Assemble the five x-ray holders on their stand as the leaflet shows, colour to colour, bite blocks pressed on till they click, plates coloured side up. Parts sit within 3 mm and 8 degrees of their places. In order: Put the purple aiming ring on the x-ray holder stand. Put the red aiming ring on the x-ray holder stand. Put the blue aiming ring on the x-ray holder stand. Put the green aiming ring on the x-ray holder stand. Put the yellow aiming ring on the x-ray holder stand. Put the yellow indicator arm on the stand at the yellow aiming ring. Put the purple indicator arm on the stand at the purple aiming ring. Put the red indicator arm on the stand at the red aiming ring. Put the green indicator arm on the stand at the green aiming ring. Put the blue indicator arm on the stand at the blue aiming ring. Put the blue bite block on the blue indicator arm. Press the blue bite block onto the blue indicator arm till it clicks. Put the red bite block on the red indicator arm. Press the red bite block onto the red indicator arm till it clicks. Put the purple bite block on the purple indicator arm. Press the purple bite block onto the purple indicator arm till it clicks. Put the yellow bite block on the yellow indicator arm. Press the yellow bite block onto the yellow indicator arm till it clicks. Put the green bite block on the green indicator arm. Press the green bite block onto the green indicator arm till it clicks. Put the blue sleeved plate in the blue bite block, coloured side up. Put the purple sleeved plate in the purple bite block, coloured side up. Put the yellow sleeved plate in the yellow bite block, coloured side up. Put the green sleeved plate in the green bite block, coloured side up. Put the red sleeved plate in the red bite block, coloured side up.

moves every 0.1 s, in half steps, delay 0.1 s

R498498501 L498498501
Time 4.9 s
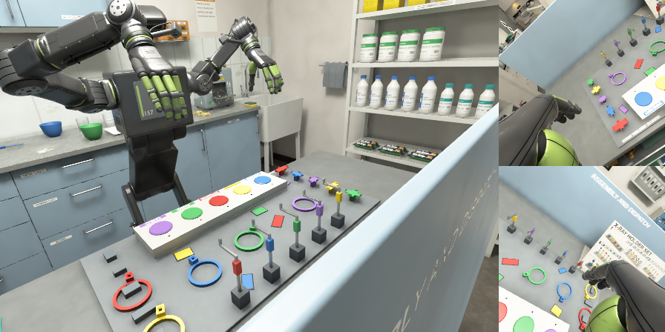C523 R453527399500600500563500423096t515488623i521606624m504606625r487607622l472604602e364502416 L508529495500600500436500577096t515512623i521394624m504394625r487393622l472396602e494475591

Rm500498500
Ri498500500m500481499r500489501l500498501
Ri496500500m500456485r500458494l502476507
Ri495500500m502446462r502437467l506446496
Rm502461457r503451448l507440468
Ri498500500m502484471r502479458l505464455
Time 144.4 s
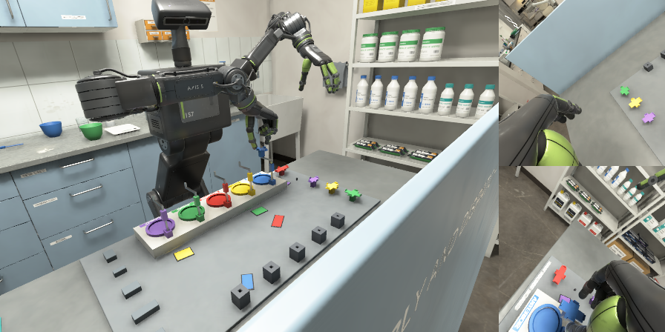C523 R505564447501600497574501567021t515521625i515572625m506543574r490540566l479539559e422516393 L552529478500600500433500574096t515512623i521394624m504394625r487393622l472396602e534475574

hold
Rt500506500i500496501
R498498501
R498498501502500499500t500506500i500495500
Rt500505500i500493500
Rt500505500i500493500
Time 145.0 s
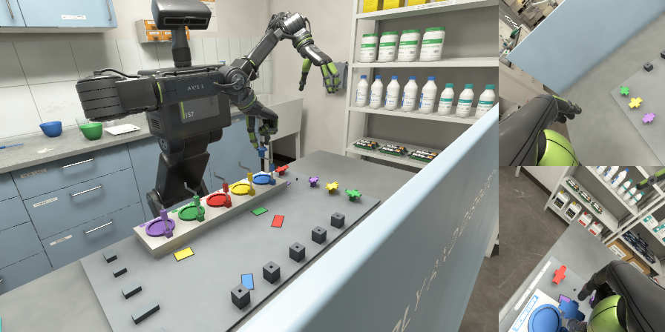C523 R505564447502600497575500567012t515528625i515568626m506543574r490540566l479539559e422517393 L552529478500600500433500574096t515512623i521394624m504394625r487393622l472396602e534475574

Rt500505500i501493500
Rt500505500i501492500
Rt500505500i501493500
Rt500505500i501493500
Rt500505500i501493499
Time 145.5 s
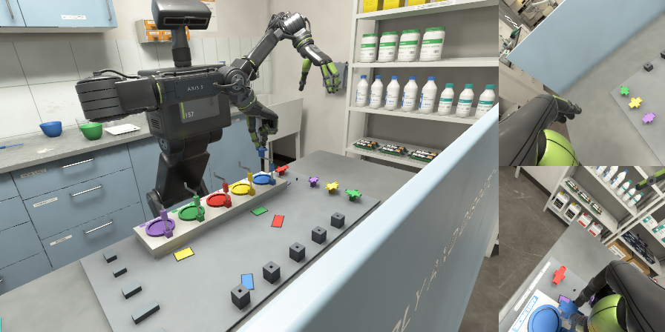C523 R505564447502600498574500567000t515536625i516556626m506543574r490540566l479539559e422517393 L552529478500600500433500574096t515512623i521394624m504394625r487393622l472396602e534475574

Rt500506500
Rt500503499i500497499
Rt500509497i501491497m500500499r500500499
R498502501t501510496i502489496m500500497r500500497l501500497
R498506501t500504498i501494498
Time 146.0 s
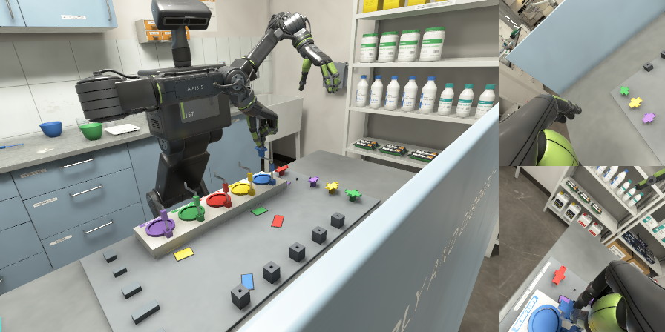C523 R505564447502600498575500567000t515540624i517551626m506543574r490540565l479539559e422517393 L552529478500600500433500574096t515512623i521394624m504394625r487393622l472396602e534475574

R497510500m500500497r500500497
R497510500i500496499m500500497r500501498l500500498
R497510500m500500497r500501498l500501498
R497512500t501508497i502492497l500501499
R497516500t502518493i504482492m500501499
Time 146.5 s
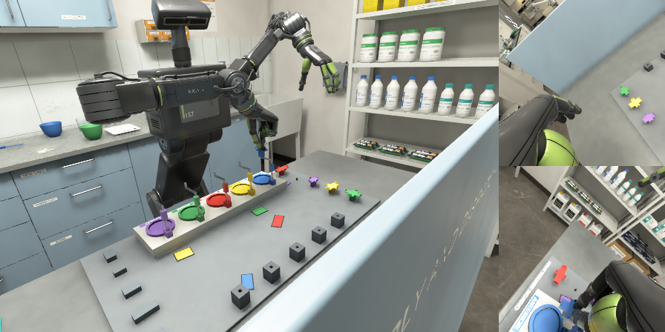C523 R505566447502600498575500567000t515539624i517550625m506543569r490541561l479540555e422518393 L552529478500600500433500574096t515512623i521394624m504394625r487393622l472396602e535475574

R497520500t503527488i505475487m500501498r500501498l500501498
R497524500t503526489i505478488m500500497
R499528498t503529487i505475486m500500497r500501497
R499532498m500500497l500501498
R502500499500500500500m500501498r499501498
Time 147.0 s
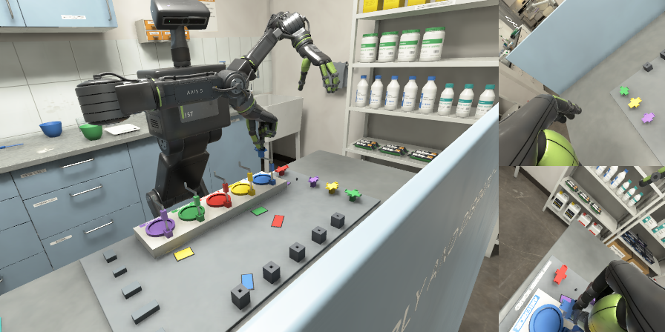C523 R505566447503600497575500566000t515540624i517548625m506544565r490542558l479541553e422519393 L551529478500600500433500574096t515512623i521394624m504394625r487393622l472396602e535475574

R502500499501500502500t504529487m500501498r499501498
Rl500500499
hold
hold
hold
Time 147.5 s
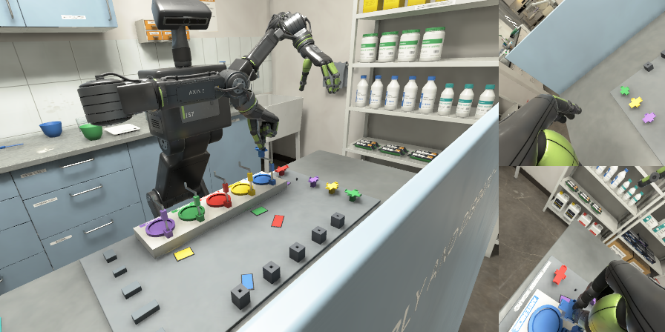C523 R505566447502600498575500567000t514541624i517549625m506545563r490543556l478542551e423519393 L552529478500600500433500574096t515512623i521394624m504394625r487393622l472396602e535475574

R494472499498500501500t505527487
R496448501t504523489i504477488m500501499r500501499l500500499
R498454501t503515494i503486494m500501497r500501498l500501498
Rt502506498i501495498r500501498
R496496501t502501499i501499500m500499500r500501500l501500500
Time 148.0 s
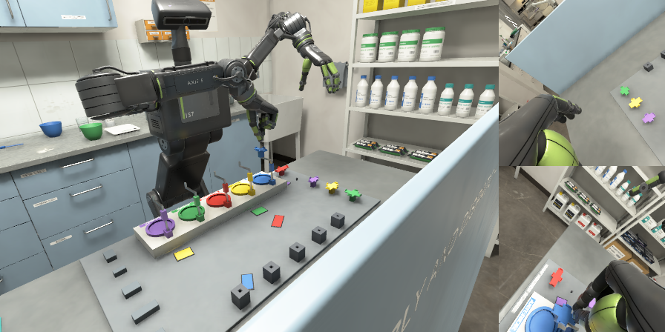C523 R505559447501600497575501566000t513541624i517550625m506546561r490543555l478543549e423515393 L552529478500600500433500574096t515512623i521394624m504394625r487393622l472396602e534475574

Rm500499504r500499503l501499503
R497494500t501501499i501499500m500499505r500499502l500499501
R497472500t500492501i499508502m500499505r500499502l500499501
R501454504t500475502i498528503m500500506r500498506l501498505
R517468525502500499500t500465501i498535501m500500506r500498505l501498505e528476514
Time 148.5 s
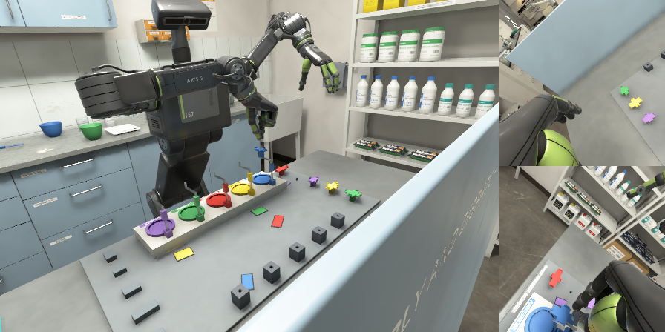C523 R505555447501600497575501566000t514535624i517556627m506544566r490542557l478541551e423513394 L552529478500600500433500574096t515512623i521394624m504394625r487393622l472396602e534475574

R534496550t501472499i499528499m500500506r500498507
R544538560503500500500i499522497m500499505l500500502
R548572562504500499500i499514497r500500502
R544588560t500499500i499509497r500500502l500500502
R540592555502500499500i500505498e562540528
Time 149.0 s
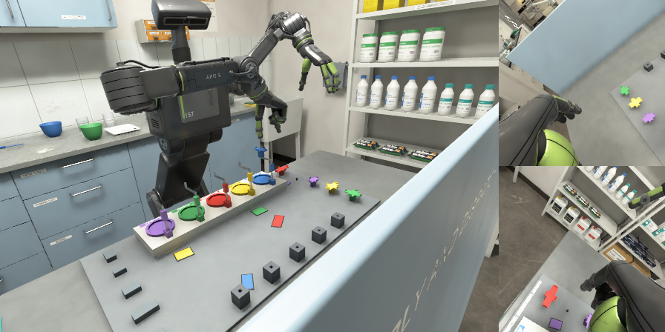C523 R516563460501600500575499567049t515503624i515589628m506543574r490540565l478540557e439517399 L552529478500600500433500574096t515512623i521394624m504394625r487393622l472396602e534475574

R531588547503500498500i500504498r500500501l500500502e550542525
R523580533503500498500i500504498e535544519
R512568519t500501500i500504498l501500501e524536514
R503550508i499504498e512526506
R497526502i499504498e505516504
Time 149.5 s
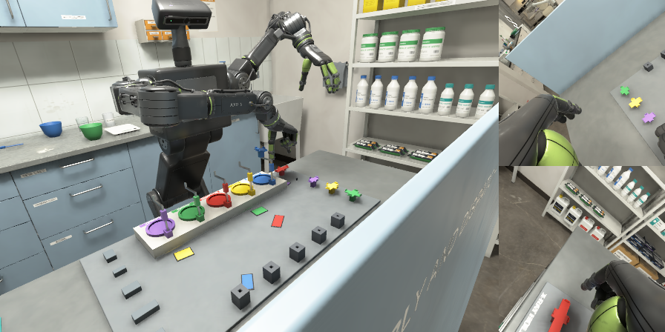C523 R523585470501600501574498567048t515503624i515589628m506543574r490540566l479540559e448526404 L552529478500600500433500574096t515512623i521394624m504394625r487393622l472396602e534475574

Ri500504498l500499500e500506500
Ri500504498
Ri500504498
Ri500504498
Ri500504498
Ri500504498
Ri500504498
R497498500i500504498
Ri500504498
Ri500505498
R497498500i500505497
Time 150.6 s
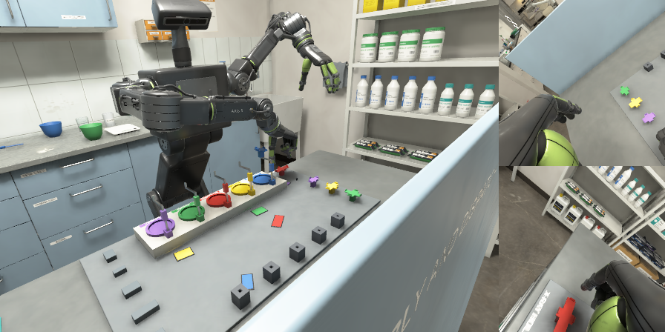C523 R523587470502600502574498567047t515504624i515589628m506543574r490540566l479539559e447527404 L552529478500600500433500574096t515512623i521394624m504394625r487393622l472396602e534475574

hold
Ri500499498
hold
R497506500
R496522498498500501500
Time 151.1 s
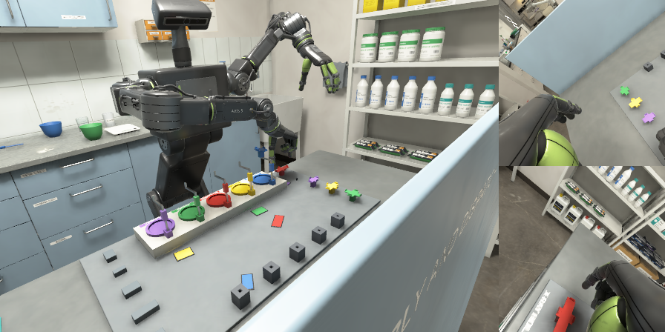C523 R523587470502600502574498567048t515504624i515590626m506543574r490540566l479539559e447527404 L552529478500600500433500574096t515512623i521394624m504394625r487393622l472396602e534475574

R496532498
R497530500
R498524501500500500500
R498518501
R497510500
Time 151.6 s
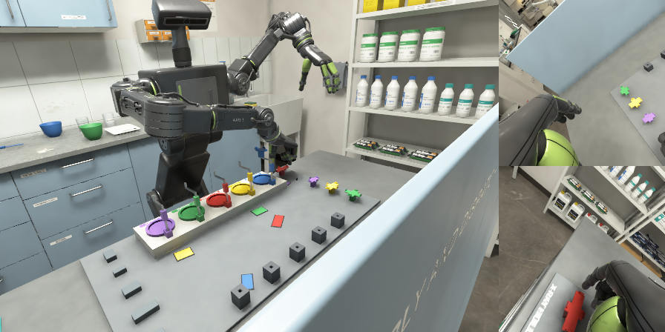C523 R523595470501600501575499567048t515504624i515590626m506543574r490540566l479539559e448532405 L552529478500600500433500574096t515512623i521394624m504394625r487393622l472396602e534475574

R497504500
hold
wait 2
Rt500505500i500496500
hold
Rt500505500i500496500
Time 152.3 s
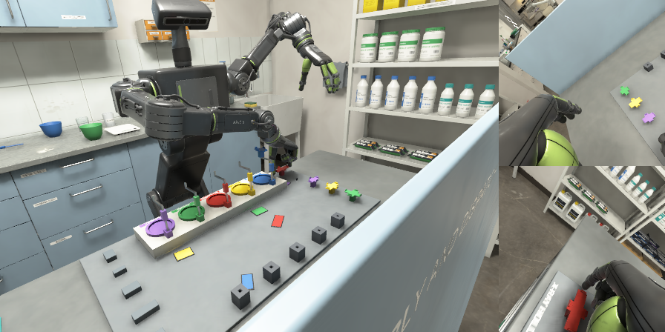C523 R523596469501600501575499567044t515506624i515588626m506543574r490540566l479539559e448532405 L552529478500600500433500574096t515512623i521394624m504394625r487393622l472396602e534475574

Rt500505500i500496500
Ri500496500
Rt500504500i500496500
Rt500499500i500495500
Rt500502500i500497500
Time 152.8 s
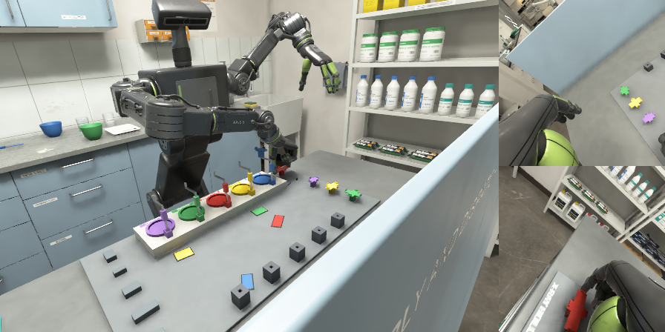C523 R523596469501600501575499567037t515511624i515583626m506543574r490540566l479539559e448532405 L552529478500600500433500574096t515512623i521394624m504394625r487393622l472396602e534475574

Rt501508500i501493500m500500498r500501498l500501499
Rt501515499i501488499m500500497r500500497l501500497
Rt501515499i501487499m500500497r500500497l501501497
Rt501515498i501485498m500500497r500500497
Rt501515498m500500497r500500497l500500498
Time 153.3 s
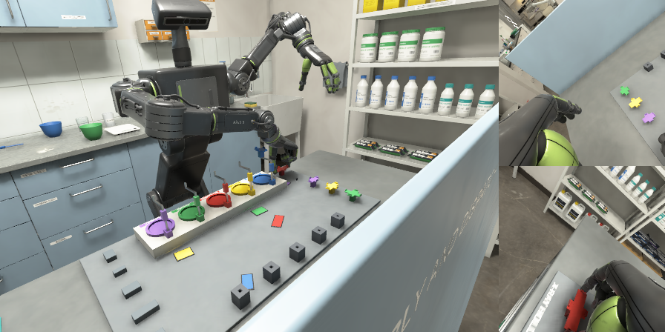C523 R523596469501600501575499567035t515513625i515582626m506543571r490540563l479540556e448532405 L552529478500600500433500574096t515512623i521394624m504394625r487393622l472396602e534475574

Rm500500497r500500497l500500498
Rm500500497r500500497l500500498
R497488500
R497468500m500500497r500501497l500501498
R496444498
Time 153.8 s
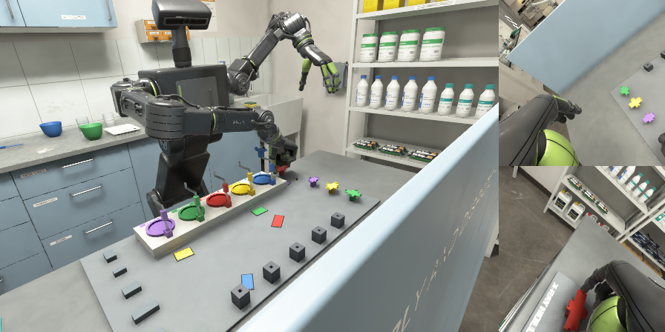C523 R523594469501600501575499567035t515513624i515581625m506544567r490540559l479540554e448531405 L552529478500600500433500574096t515512623i521394624m504394625r487393622l472396602e534475574

R492420496m500500497l500501498e491454495
R483402488m500501498r499501499e480444487
R473388475e465438481
R457390460
R442398444m500501499r500501499l500501499
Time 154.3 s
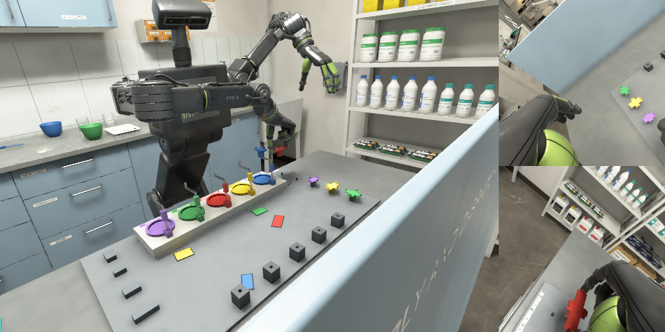C523 R519570465501600501575498567035t515513624i515581625m506544563r490542557l478541551e440516400 L552529478500600500433500574096t515512623i521394624m504394625r487393622l472396602e534475574

R428416429
R419434418
R413454410e392498468
R408472407e384508474
R408488407e385518483
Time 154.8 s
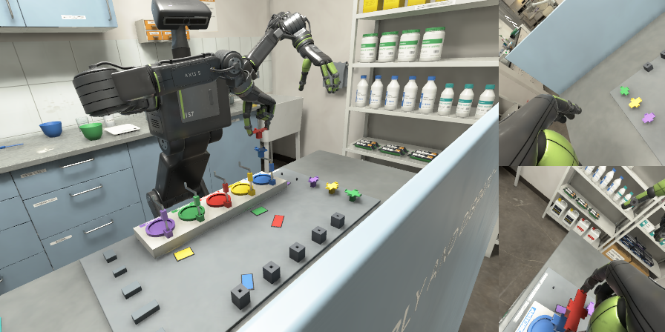C523 R499552445502600501575498566036t515513624i515581625m506545563r490542556l478542551e413514391 L552529478500600500433500574096t515512623i521394624m504394625r487393622l472396602e534475574

R407502405e384526491
R409514409e390530499
R416526418e404532506
R433534433e422526510
R455540454
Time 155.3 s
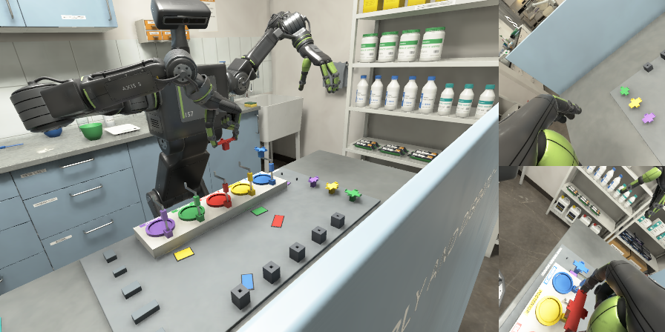C523 R476555421502600501575498567036t515513624i515581625m506545563r490542556l478542551e385521391 L552529478500600500433500574096t515512623i521394624m504394625r487393622l472396602e535476574

R476530476
R490514490
R497502500
hold
hold
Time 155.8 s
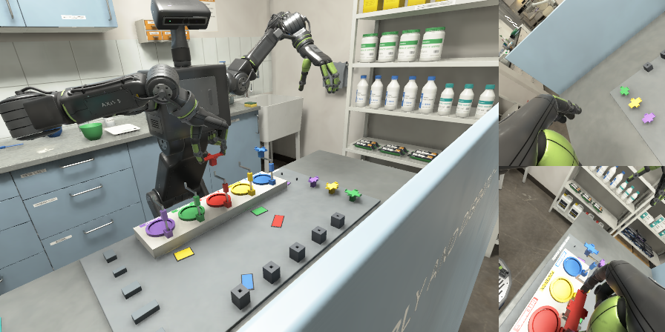C523 R471560416501600501575499567036t515513624i515581625m506545563r490542556l478542551e381523392 L552529478500600500433500574096t515512623i521394624m504394625r487393622l472396602e535475574

hold
hold
R501498502
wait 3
R497500502499500498500
R497504502
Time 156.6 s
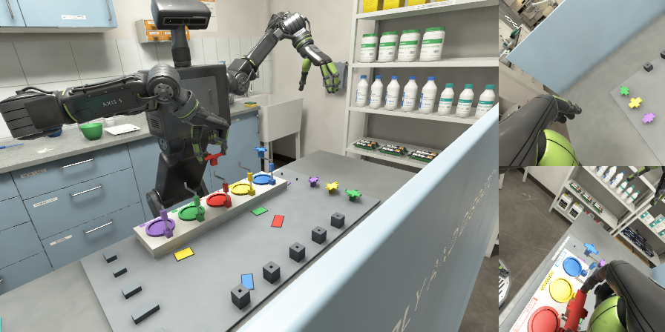C523 R472560416501600501575499567036t515513624i515581625m506545563r490542556l478542551e381523392 L552529478500600500433500574096t515512623i521394624m504394625r487393622l472396602e534475574

R497506502500502497500
R497506502499502496500
R497508502
R497508502499502498500
R498508501
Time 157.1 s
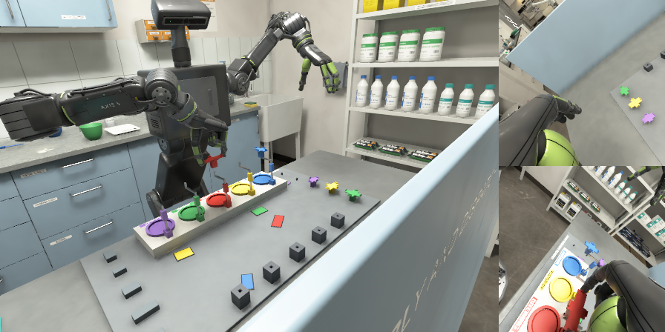C523 R471563416503600500575497566036t515513624i515581625m506545563r490542556l478542551e380524392 L552529478500600500433500574096t515512623i521394624m504394625r487393622l472396602e535475574

R498508501
R498510501
R498508501
R498508501
R500508503t500515498r500501500
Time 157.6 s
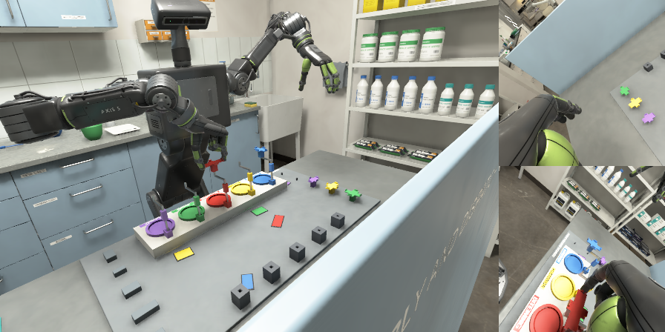C523 R471565416503600500576497565036t515513624i515581625m506545563r490542556l478542551e379526392 L552529478500600500433500574096t515512623i521394624m504394625r487393622l472396602e535475574

R500508503
R498508501
R498508501
hold
R498498501499500498500
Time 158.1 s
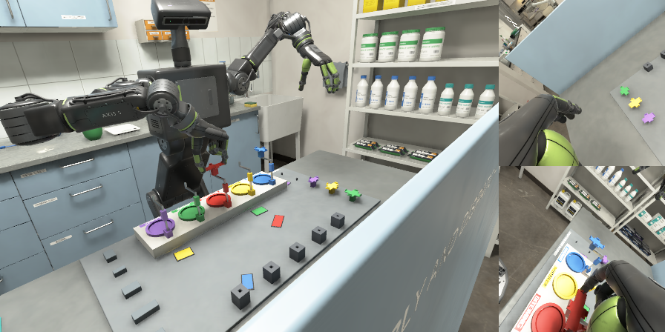C523 R471568416503600500576497565036t514513624i515581625m506545563r490543556l478542551e379526392 L552529478500600500433500574096t515512623i521394624m504394625r487393622l472396602e534475574

R498498501
hold
Rt500508499i501492499
Rt500501500i500499500
Rt500498500i500502500
Rt500496500i500504500
Rt500494500i500505500m500499502r500499502l500499501
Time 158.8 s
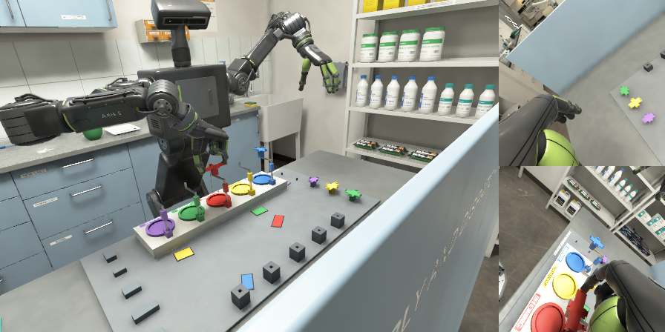C523 R471568416504600500576497565040t514510624i515584625m506545563r490543556l478542551e379526392 L552529478500600500433500574096t515512623i521394624m504394625r487393622l472396602e535475574

Rm500498506r500497503l500499503
Rt501498500m500498507r500498506l501498506
Rm500499507r500499505l501499504
Rm500500505
Rm500501504r500500502l500500502
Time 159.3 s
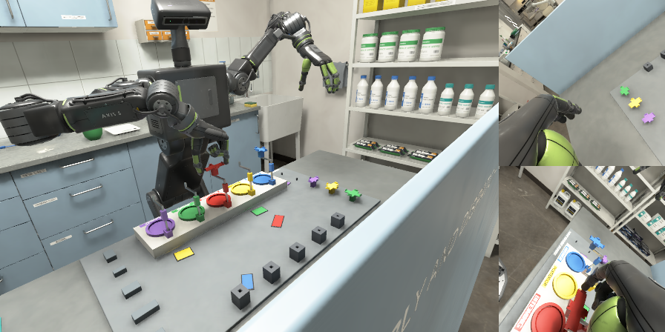C523 R471568416504600500576497565044t515506624i515588625m506543572r490541562l478540556e379526392 L552529478500600500433500574096t515512623i521394624m504394625r487393622l472396602e534475574

R498496501r500500502
R498492501r500500502
R500486503498500501500r500500502l500500502
R500478503498500504500
R500478503496500505500r500500501
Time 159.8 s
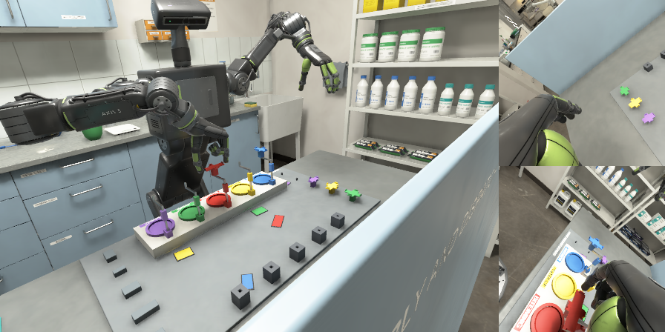C523 R471565416503600499576499565045t515506624i515588625m506544574r490540565l478540559e380525392 L552529478500600500433500574096t515512623i521394624m504394625r487393622l472396602e534475574

R498486501l501499501
R498494501
hold
hold
Rt500511500i500489500
R498500501499500498500t500512500i500488500
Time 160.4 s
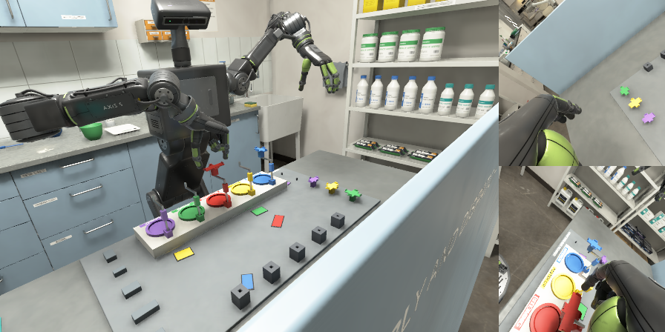C523 R471564416501600498576500565041t515508624i515585626m506544574r490540566l479539560e381525392 L552529478500600500433500574096t515512623i521394624m504394625r487393622l472396602e534475574

R498502501t500511500i500488500
Rt500509500i500489500
Rt500508500i500495500
Rt500507500i500495500
Rt500504499i500492498l500500499
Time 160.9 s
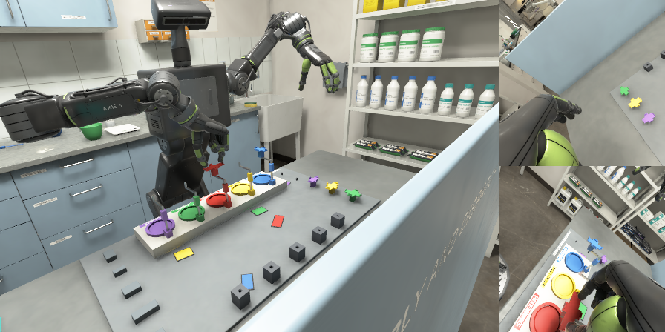C523 R471564416502600497576500565018t515524624i515570626m506544574r490540566l479539560e380525392 L552529478500600500433500574096t515512623i521394624m504394625r487393622l472396602e535475574

Rt500501500i500497500l500500499
Rt500506499i501493499
Rt500500501i500502501l500500501
hold
hold
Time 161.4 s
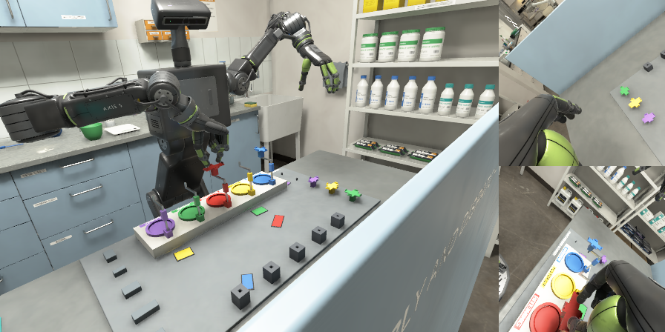C523 R471564416502600497576500565013t515527625i516566625m506544574r490540566l479539560e380525392 L552529478500600500433500574096t515512623i521394624m504394625r487393622l472396602e534475574

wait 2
R498500501
R498504501
R498508501
R498510501
R498510501
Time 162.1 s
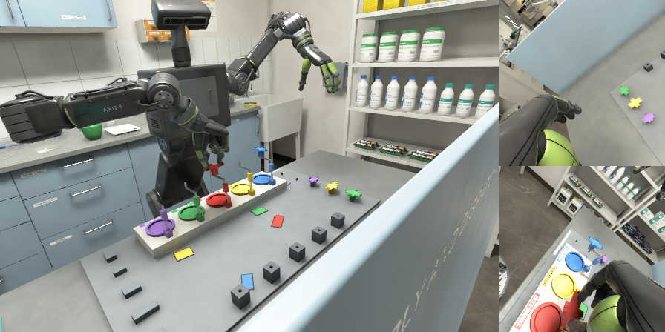C523 R471566416502600498576500565014t515526625i515567626m506544574r490540566l479539560e380525392 L552529478500600500433500574096t515512623i521394624m504394625r487393622l472396602e534475574

R498514501
R498518501i499501500
R497522500t499501499
R499526498i499502500e500504500
R499528496t498502499i499502500e497504500
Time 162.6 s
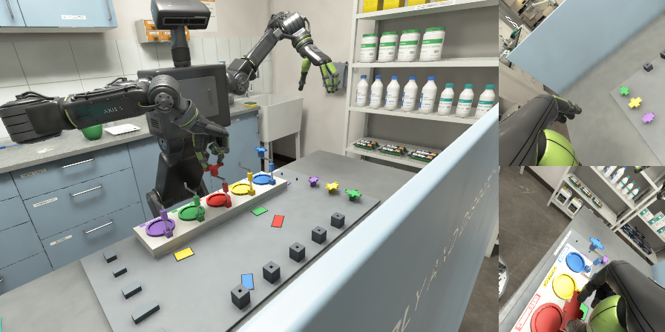C523 R471566417503600498576500565015t516525624i515566625m506544574r490540566l479539560e380526392 L552529479500600500433500574096t515512623i521394624m504394625r487393622l472396602e535475574

R499532496e497508500
R501500494t499504500i500499500l500500499
R501498494501500502500t499510498i501492498m500500498r500500498l500500498
R502502496t501515496i502485496m500500497r500500497l501500497
Rt501513496i502486496m500500497r500500497
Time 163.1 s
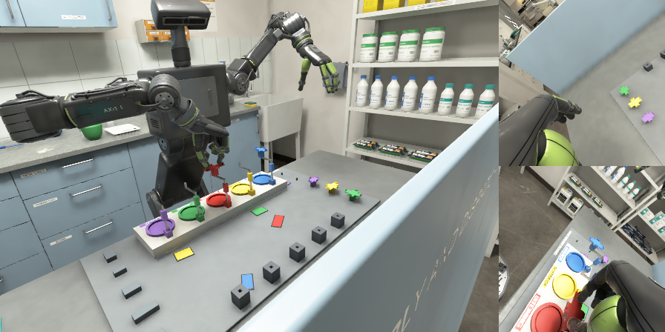C523 R471566416502600498576500565007t516531623i516561624m506544573r490540565l478539559e380525392 L552529478500600500433500574096t515512623i521394624m504394625r487393622l472396602e535475574

Rt500509498i501493498m500500497r500500497l501501497
Rm500500497r500500497
R497490502t499486504i498515504m500500502r500500502l500500502
R498464501m500500502r500500505l500500503
R498446501m500500502
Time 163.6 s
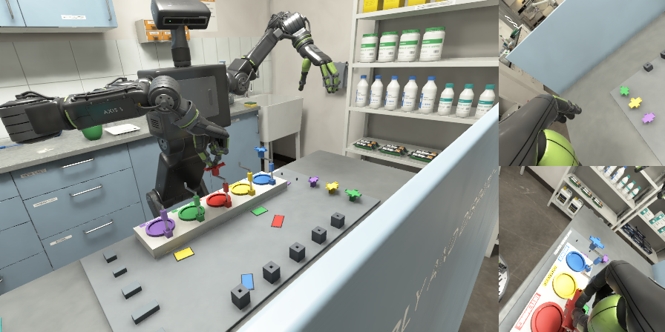C523 R471565416502600498576500565004t515534623i516560624m506544571r490540563l479540557e380524392 L552529478500600500433500574096t515512623i521394624m504394625r487393622l472396602e535475574

R498462501m500500502l500500502
Rt500499500
Rm500500502l500499501
hold
R504496502t500491500i500509500
R520488510t500487500i500513500
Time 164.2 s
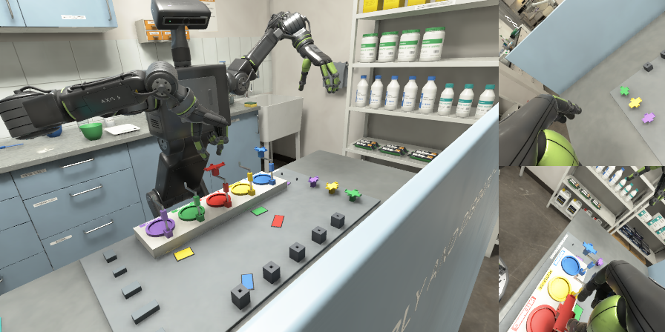C523 R471559416502600498576500565015t515526624i515568625m507544574r490540566l479539560e381523392 L552529478500600500433500574096t515512623i521394624m504394625r487393622l472396602e535475574

R542486518
R573500529
R597520537501498502500e599498487
R606534542e609500494
R606538542502500499500e608508502
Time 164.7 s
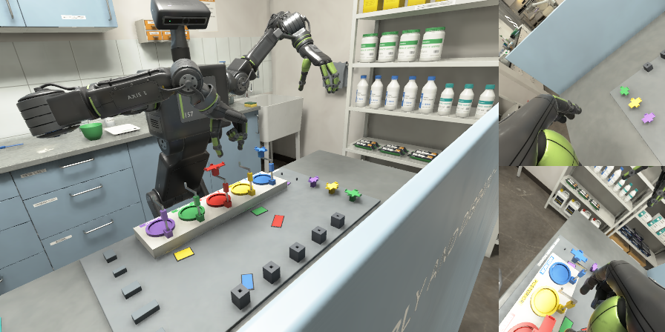C523 R489560423501600499575500566034t515513624i515580625m507544574r490540566l479539560e403522389 L552529478500600500433500574096t515512623i521394624m504394625r487393622l472396602e535475574

R603542542e610516511
R602542540500500497500e605520518
R602544540e606522526
R603544539502500499500e603522534
R603548539e603528544
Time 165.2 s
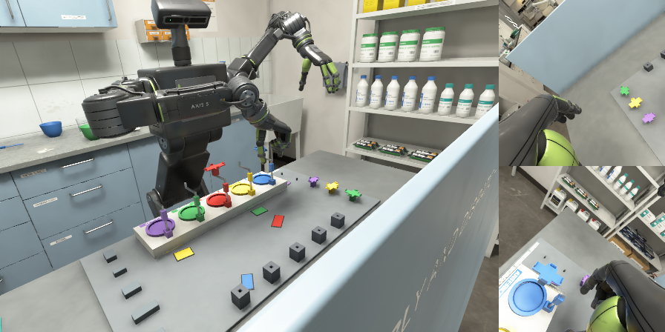C523 R518572434501600500575500566034t515513624i515580625m507544574r490540566l479539560e432527395 L552529478500600500433500574096t515512623i521394624m504394625r487393622l472396602e534475574

R601548539e595530551
R590544534500498497500e588528555
R575540528e572528553
R557530522500500497500e555520546
R535524513
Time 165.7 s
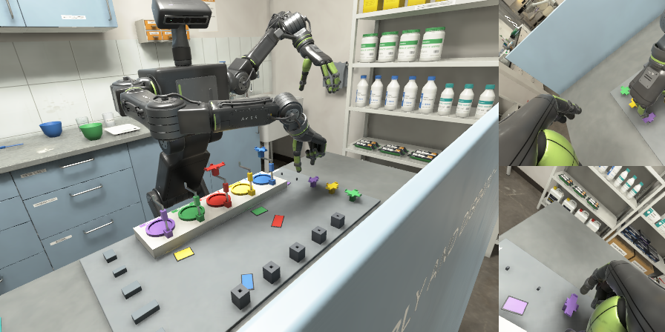C523 R542584443500600501574499567034t515513624i515580625m507544574r490540566l479539560e453534409 L552529478500600500433500574096t515512623i521394624m504394625r487393622l472396602e534475574

R515510506
hold
hold
hold
hold
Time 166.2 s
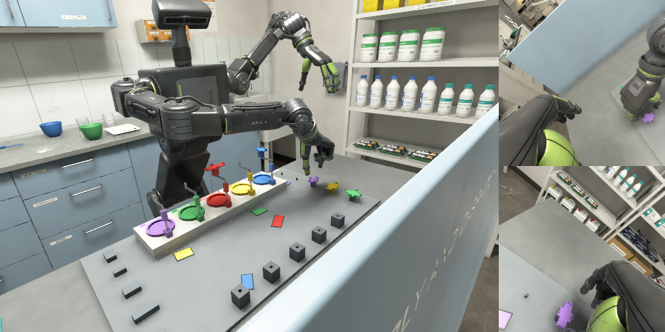C523 R545587444501600501574499567034t515513624i515580625m507544574r490540566l479539560e455535411 L552529478500600500433500574096t515512623i521394624m504394625r487393622l472396602e534475574

R497514500
R497530500
R497534500
R498528501502500499500
R498520501
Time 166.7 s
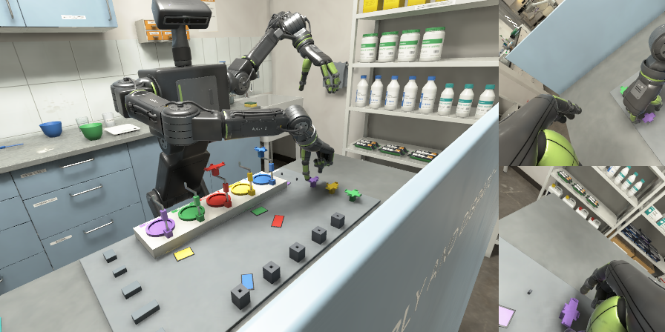C523 R546593444501600501574499567034t515513624i515580625m507544574r490540566l479539560e455539412 L552529478500600500433500574096t515512623i521394624m504394625r487393622l472396602e534475574

R496514501
hold
R497500500
hold
hold
